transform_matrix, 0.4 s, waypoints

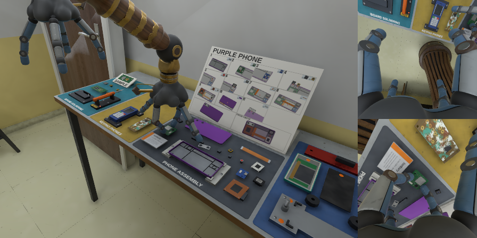R 602 -54 29, 0 0 -100, 92 -39 0, 33, tips 0 -27 179, 142 0 161, 0 25 179, -139 0 163. L 523 267 269, 0 0 -100, 61 -79 0, 195, tips 0 110 179, 110 0 179, 0 -110 179, -110 0 179. Camera -20 -267 469, 82 23 -53, 29 -96 3
right matrix: 0.394 0.919 -0.003 0.602 0.919 -0.394 -0.002 -0.054 -0.003 -0.002 -1.000 0.029; gripper: 0.033; thumb: 0.000 -0.027 0.179; index: 0.142 0.000 0.161; middle: 0.000 0.025 0.179; ring: -0.139 0.000 0.163
left matrix: 0.790 0.614 -0.002 0.523 0.614 -0.790 -0.003 0.267 -0.004 0.001 -1.000 0.269; gripper: 0.195; thumb: 0.000 0.110 0.179; index: 0.110 0.000 0.179; middle: 0.000 -0.110 0.179; ring: -0.110 0.000 0.179

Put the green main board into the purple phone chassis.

right matrix: 0.394 0.919 -0.003 0.551 0.919 -0.394 -0.003 -0.090 -0.004 -0.002 -1.000 0.044; gripper: 0.029; thumb: 0.000 -0.026 0.178; index: 0.142 0.000 0.162; middle: 0.000 0.023 0.178; ring: -0.141 0.000 0.161
